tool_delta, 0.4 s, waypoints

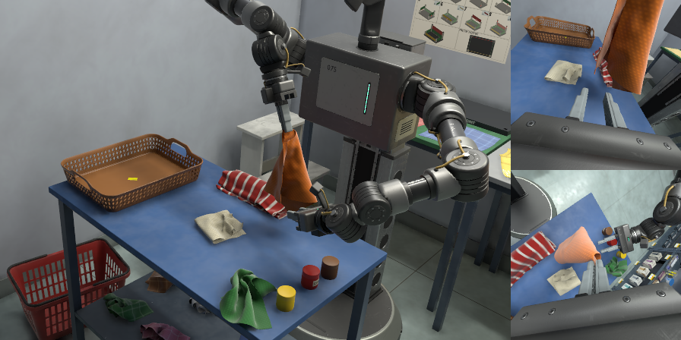R 126 612 1417, 29 89 -35, 36 -44 -82, 2. L 167 810 1305, -46 40 79, 87 0 50, 29. Base. Camera 947, 3 47 88, 100 -7 0

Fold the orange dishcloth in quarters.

R500500500500500500498 L498491514503503499500 B500500500
